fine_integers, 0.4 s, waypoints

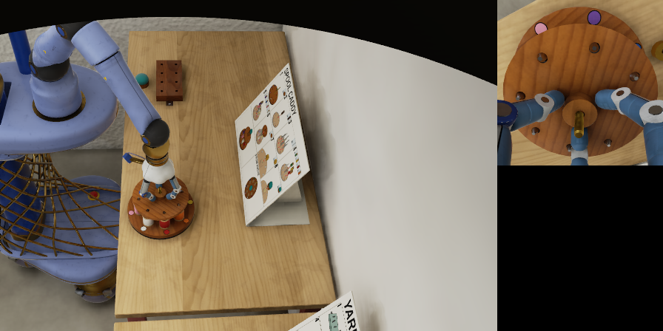R 379 -324 97, 2 -2 -100, 78 62 0, 37, tips 0 -26 147, 23 12 146, -23 13 147. Base. Camera 464 -1356 1512, 10 62 -78, 100 -6 7
37861,-32391,9688,13588,28095,-115,3661,0,-2630,14650,2303,1224,14619,-2333,1265,14684,0,0,0

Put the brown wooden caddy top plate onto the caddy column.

37866,-32286,10830,13588,28096,-114,4381,0,-2843,14650,2716,1619,14664,-2515,1416,14682,-3,-5,-2
